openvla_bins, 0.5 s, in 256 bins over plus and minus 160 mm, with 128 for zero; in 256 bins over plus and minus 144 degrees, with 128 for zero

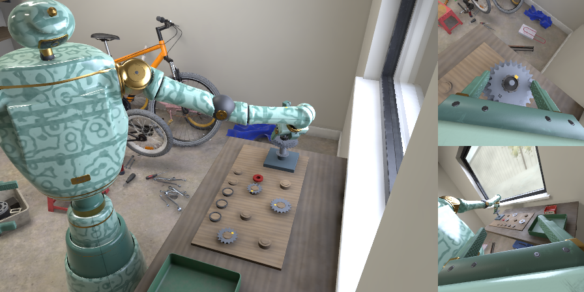R -482 135 817, 93 -14 34, 34 67 -66, 110. L 270 -42 1455, -13 32 94, 98 -8 16, 87. Base. Camera 919, 0 -83 -56

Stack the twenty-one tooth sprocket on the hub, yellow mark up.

128 128 128 128 128 128 255 128 128 127 128 128 128 237 128 128 128
